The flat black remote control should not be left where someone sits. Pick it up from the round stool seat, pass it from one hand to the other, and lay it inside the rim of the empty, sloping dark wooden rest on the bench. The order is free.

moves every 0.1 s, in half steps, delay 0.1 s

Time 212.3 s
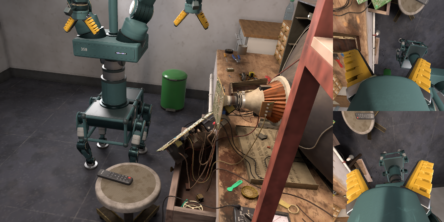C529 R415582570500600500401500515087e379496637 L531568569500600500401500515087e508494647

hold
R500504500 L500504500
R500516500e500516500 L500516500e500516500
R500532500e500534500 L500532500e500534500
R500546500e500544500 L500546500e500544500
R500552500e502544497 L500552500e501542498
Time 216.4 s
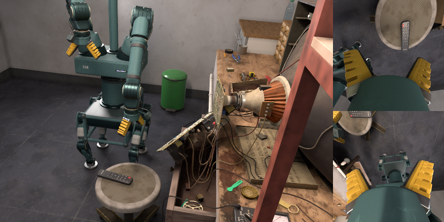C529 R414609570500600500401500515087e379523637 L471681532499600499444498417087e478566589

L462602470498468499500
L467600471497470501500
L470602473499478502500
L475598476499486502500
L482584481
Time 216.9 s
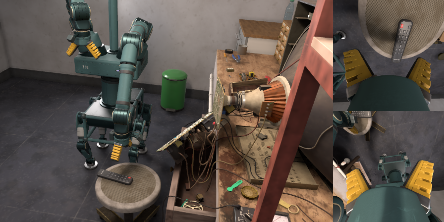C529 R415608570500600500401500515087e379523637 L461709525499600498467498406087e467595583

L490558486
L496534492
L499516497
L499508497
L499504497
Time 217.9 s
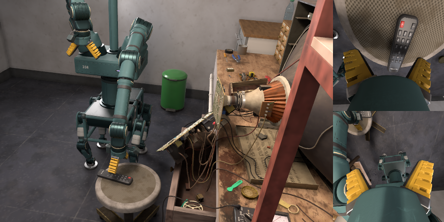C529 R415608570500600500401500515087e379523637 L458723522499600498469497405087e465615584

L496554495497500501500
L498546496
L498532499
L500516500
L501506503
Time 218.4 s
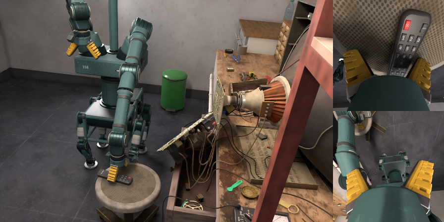C529 R415609570500600500401500515087e379523637 L457734521499600497469496405087e464633589

L502502508500504500500
L503500517500510500500
L508500524500520500500
L511500531500528500500
L514500536500534500500
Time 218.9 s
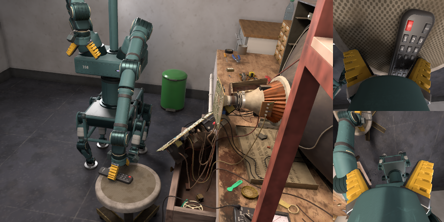C529 R415609570500600500401500515087e379523637 L459735525499600496458496409087e465628587

L515500534502538501500
L519500532502538501500e533470493
L522500532500538500500
L522500529500534500500
L519500525501530498500
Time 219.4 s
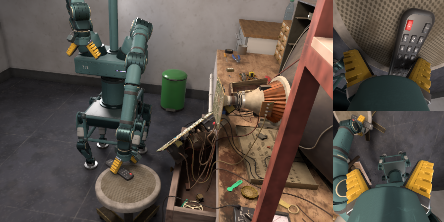C529 R415609570500600500401500515087e379523637 L463735534497600497430496429087e471617584

L515500517501520498500
L509500508500512500500
L503496502
L500486500
L502464501
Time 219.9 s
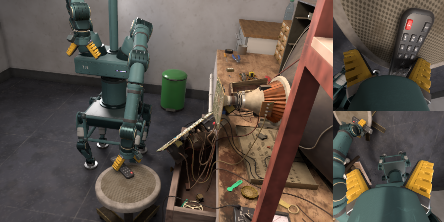C529 R415609570500600500401500515087e379523637 L466734537497600497421496439087e475614584

L506444502
L506438502
L507446504
L505466503
L504484501
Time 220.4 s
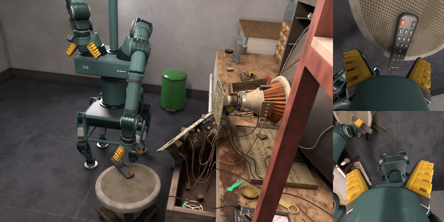C529 R415609570500600500401500515087e379523637 L468720538497600497421496439087e476600582

hold
L500498500
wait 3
R500504500 L503488502500504500500
R500512500500498500500 L508470506500508500500
R497532501500492500500 L515444510498516499500
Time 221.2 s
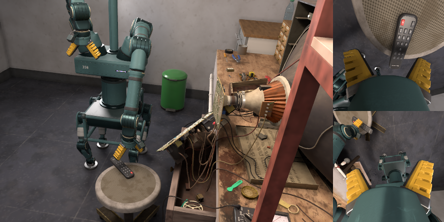C529 R415609570500600500401500515087e379523637 L468718538497600498420496440087e477597583

R494556501497488501500 L521422516499524497500
R496580499496484499500 L523406523499528497500
R498602499496480499500 L526396529499530497500
R503610495496478499500 L525396534498530499500
R508610491496478499500 L522398536498530499500
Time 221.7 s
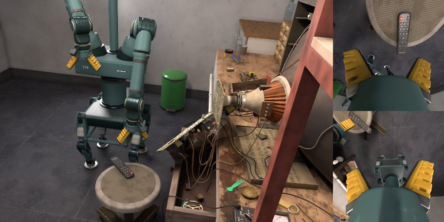C529 R414626570500600498400500502087e380528630 L474696543498600496409497459087e482574587

R515610488496476499500 L519398539499530497500
R519610486496476499500 L518396541499532497500
R524608482496478499500 L519398544498532499500
R531606480496478499500 L518398548498530499481e539414572
R536602476494478498500 L515400549498530499500e537420578
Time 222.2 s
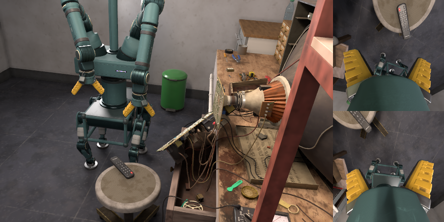C529 R418656567501600495402500481087e388544615 L479669554498600494401498487087e490548601

R541600472494476498485 L514402550498530499500e534426583
R544600470494476498500 L513400552498530499500e533430592
R548596467495478497500 L512402554498530499500
R552594465497478498500 L511402555498532499500
R555588465496476499500 L510406557498530499500
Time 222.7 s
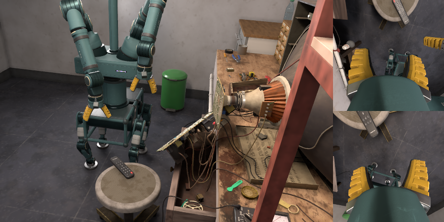C529 R429684559504600492408500461073e397567603 L483641568498600491401499515069e499528624

R559588462494476498500 L509406559498530499500
R557588461495478497500 L507408558499530502500
R557586461495478497500 L506418552499526502500
R556580460495480497500 L504434544500522500500
R543564468497488498500 L503458528500514500500
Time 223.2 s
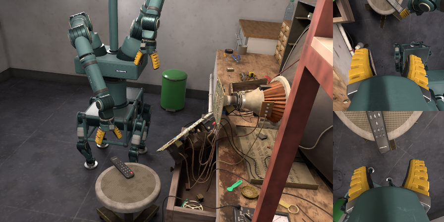C529 R444708549507599490419500442073e405598599 L485617584495599489409500541069e502516654

R529544478 L501480513500508500500
R518526488 L501492503
R510514492
R503504495
hold
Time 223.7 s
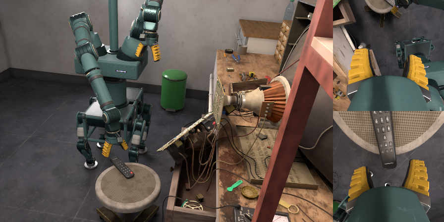C529 R451719544509599490422500437073e410616602 L486611588495599489412501548069e502515661

hold
R500514500
R499530502
R498548503
R499554502
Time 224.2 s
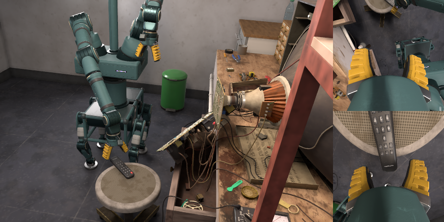C529 R451724544509599489422500437073e410620603 L485611587495599489412500548069e502515661

R500548500
R501530498
R500514500
hold
hold
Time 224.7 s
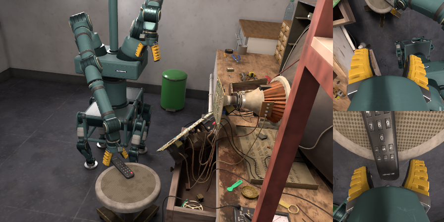C529 R451733544509599490422500437073e413634608 L485611587495599489412500548069e502515661

R500500500500500500460
R500500500500500500460
R500500500500500500460
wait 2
R500500500500500500460
R500500500500500500460
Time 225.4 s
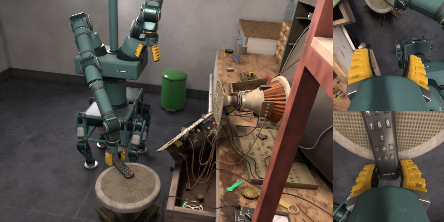C529 R451733544509599489422500437043e413634608 L485611588495599489412500548069e502515661

R500502500500500500490
R500500500500500500490
R500488500500500500490
R500472500
R501452498
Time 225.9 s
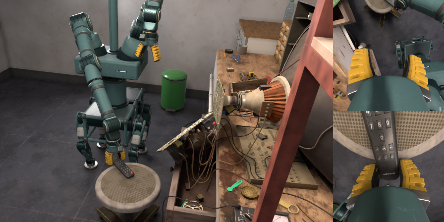C529 R451731544509599490422500437043e412632607 L485611587495599489412500548069e502515661

R500442500
R500452500
R500476500
R500490500
hold
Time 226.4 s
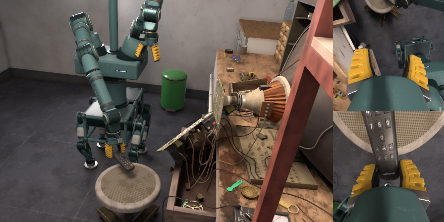C529 R451720544509599490422500437043e410617602 L485611587495599489412500548069e502515661

R500500500
hold
R500500500
R498492503498494499500
R494482508498488499500
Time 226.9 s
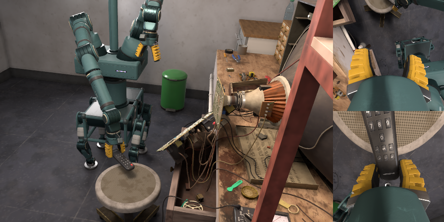C529 R451720544509599490422500437043e410617602 L485611587495599489412500548069e502515661

R493468514500480500500
R491456521500472500500
R490446522500466500500
R489438524502464501500 L499500502
R490436522502462501500
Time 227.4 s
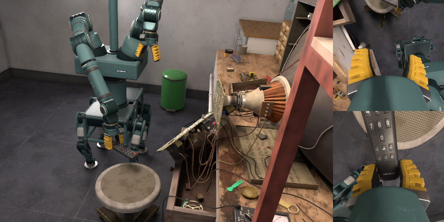C529 R449709549511599491440500420043e405603599 L485611587495599489412500548069e502515661

R491436521501462498500e457444493
R492436519501460498500
R494434516500460500500
R497434515500462500500
R498432513502460501500
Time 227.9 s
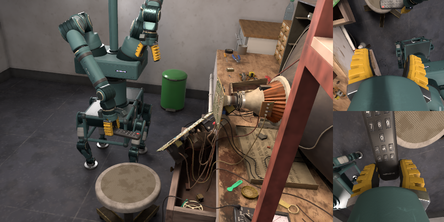C529 R447692554514599496473500404043e396587598 L485611588494599489412500548069e502515661

R498434511502462501500
R499434509500462500500
R500432507501462498500
R500432507501462498500
R501432506500460500500
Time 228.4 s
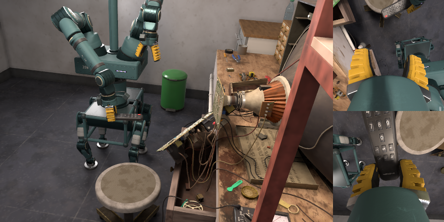C529 R447673557514599501509500400043e388576599 L485611588494599489412500548069e502515661

R505434503500462500500
R507432500500462500500
R506432499502462501500
R507432497502462501500 L498500496
R508434496501460498500 L493502493
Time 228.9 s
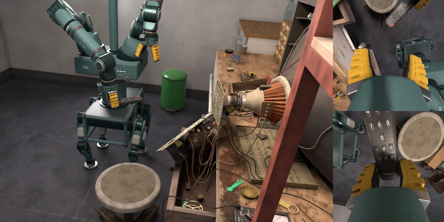C529 R448655558512599506544500410043e384568601 L485611588495599489412500548069e502515661

R510434492501462498500 L479504481
R511436491500462500500 L468506472
R515436488500462500500 L465506467
R517438485500462500500 L465506467
R521442480500462500500 L465506467
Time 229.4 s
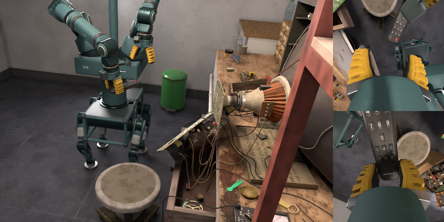C529 R451637555510599510573500432043e384565603 L478612581495599489412500548069e501516654

R524448475500464500500 L468506469
R522462474500474500500 L478504478
R520472477500484500500 L488502489
R513484484
R508494491 L498500499
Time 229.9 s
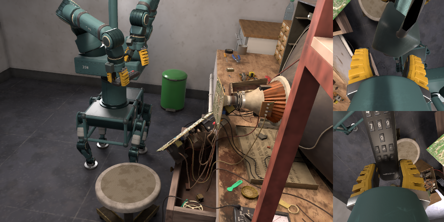C529 R457626549507599512588500452043e393567602 L472613575495599489412500548069e500517646

R503498495
hold
hold
R500500500
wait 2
L498514499
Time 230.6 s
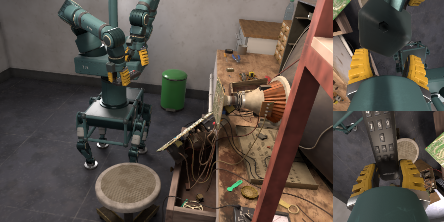C529 R457626548507599512588500452043e395568602 L472613575495599489412500548069e500517646

L496528495
L496544492500498500500
L494552491
L496546495
L499532497
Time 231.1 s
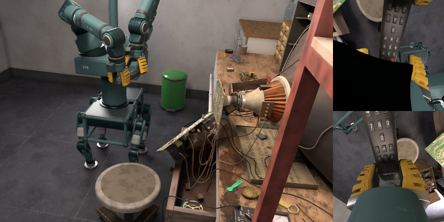C529 R457626548507599512588500452043e395568602 L471623574495599489412500547069e499520640

L500518500
hold
hold
L500500500500500500460
L500500500500500500460
L500500500500500500460
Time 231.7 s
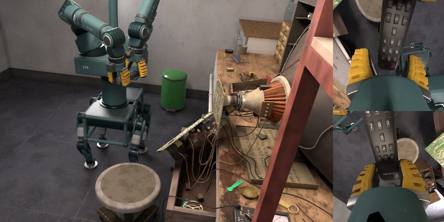C529 R457626548507599512588500452043e395568602 L471626574495599489412500547069e498521636

hold
L500500500500500500460
L500500500500500500490
L500500500500500500490
L500500500500500500490
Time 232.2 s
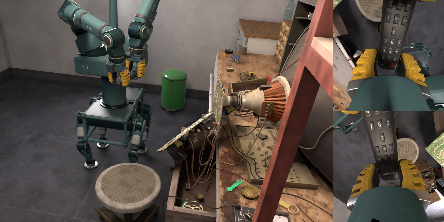C529 R457626548507599512588500452043e395568602 L471626574495599489412500547043e498521636

L500500500500500500490
hold
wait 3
R500500500502500501531
hold
hold
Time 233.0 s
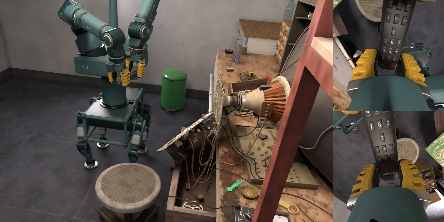C529 R457626548506599512588500452043e396568602 L471626574494599489412500547043e499521636

hold
hold
hold
hold
hold
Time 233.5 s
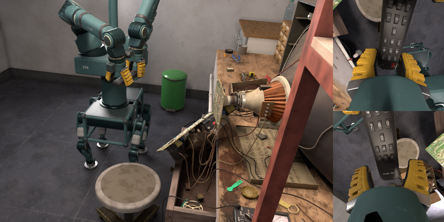C529 R457626548506599513588500452071e396568602 L471626574495599489412500547043e498521636

R498494496
R493484488
R482468476 L508500503500496500500
R469454460 L520500506500492500500
R445448456 L537500513497484501500
R420454466 L559498520496474502500
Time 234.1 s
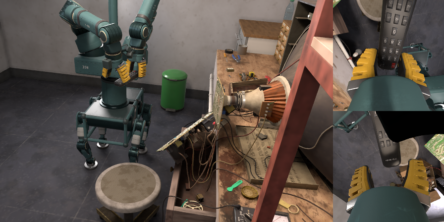C529 R453619543507599513588500452071e397569602 L473626574495599489411500545043e499521637

R401464487500500500516e421472503 L576498527496466502500
R396474512e392458510 L585500528494462501500
R398484530 L587500529494462501500
R402490543500500500500 L589500528494462501500
R420494540 L589500528496462499500
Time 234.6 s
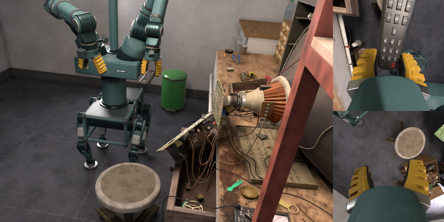C529 R428611542506599512588500452072e377560605 L493626581497599484401500515043e503518647

R443496532 L592502528494462498500
R468498519 L591502525494462498500
R487500508 L589502526496462499500
R496500502 L587502524494462498500
L590502524495462497500
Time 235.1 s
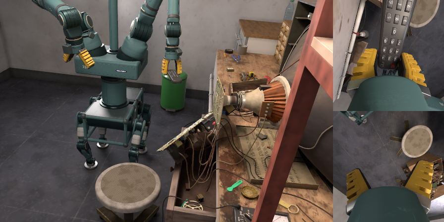C529 R415609549507599512588500452087e362553611 L517627588504598479402500480043e506517655

L593502523495462497500
L593504523495460497500
L589506521495460497500
L589506521495462497500
L589506521496464495500
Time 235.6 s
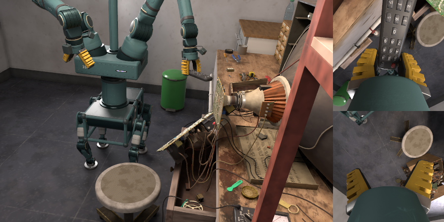C529 R415610549507599512588500452087e362553611 L542628594514597478416500445043e509518655

L593506519496462495500
L592506518496462495500
L591508515496462495500
L592508513496462495500
L590510512497462493500
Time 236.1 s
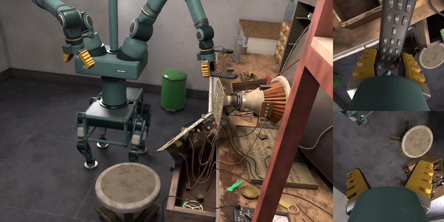C529 R415610549507599512588500452087e362553611 L567630599525595482440500420043e514523649

L592510511497462493500
L591512508497462493500
L590514505497462493500
L588516501499464494500
L578516499499474494500
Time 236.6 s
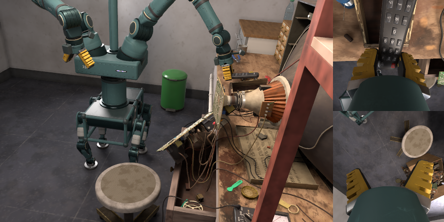C529 R415609549507599512588500452087e362553611 L592633601534594490473500404043e521532639

L562514498499488497500
L539508495
L521504497
L509502497
hold
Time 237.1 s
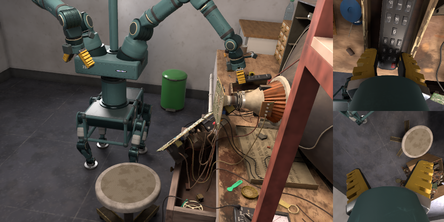C529 R415609549507599512588500452087e362553611 L606637601536593494485500401043e528540634

L502500501
hold
hold
hold
L498512499
L494526498
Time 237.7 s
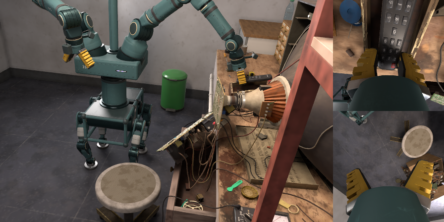C529 R415610549507599512588500452087e362553611 L607637600537593494484500401043e529541634

L491544499
L490550501
L492544502
L492530502
L494520501
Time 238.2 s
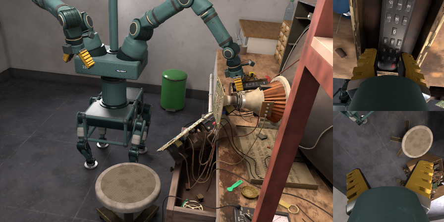C529 R415610549507599512588500452087e362553611 L605648600537593494484500401043e531545630

L497512501
L498506499
L498508499500498500500
hold
hold
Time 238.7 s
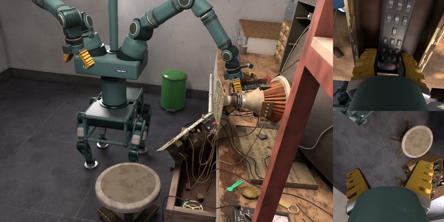C529 R415609549507599512588500452087e362553611 L604650600537593494485500401043e531546629

L500506500500500500514
hold
hold
hold
L498502499
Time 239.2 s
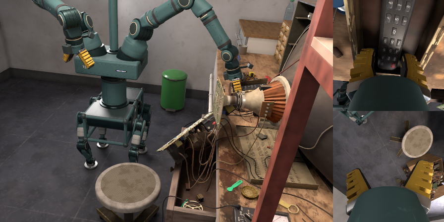C529 R415610549507599512588500452087e362553611 L604650600537593494485500401055e531547629

L496492499
L492476502
L488452504
L482434502
L479416503e468446537
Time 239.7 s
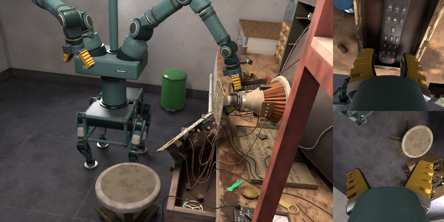C529 R415609549507599512588500452087e362553611 L602643601537593494485500401055e528542631

L476404503502500501532
L478398504
L480402501
L487426501
L492450502500500500500
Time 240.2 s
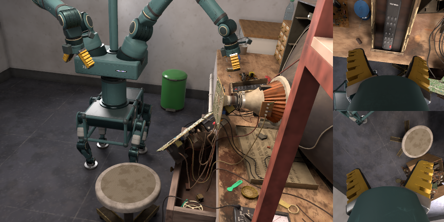C529 R415610549507599512588500452087e362553611 L596617602537593495485500401087e518528642

L496472499
hold
hold
hold
L500500500
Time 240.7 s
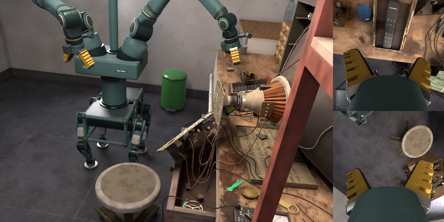C529 R415610549507599512588500452087e362553611 L595612602537593495485500401087e516525645

hold
hold
hold
hold
hold
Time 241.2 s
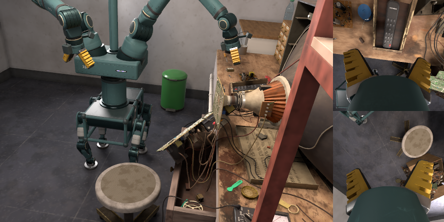C529 R415610549507599512588500452087e362553611 L595612602537593494485500401087e516525645

hold
hold
hold
hold
hold
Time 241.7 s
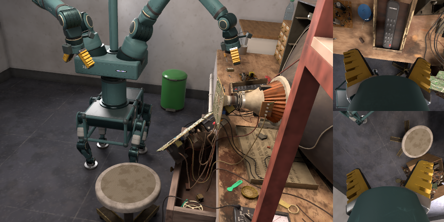C529 R415610549507599512588500452087e362553611 L595612602537593494485500401087e516525645

done
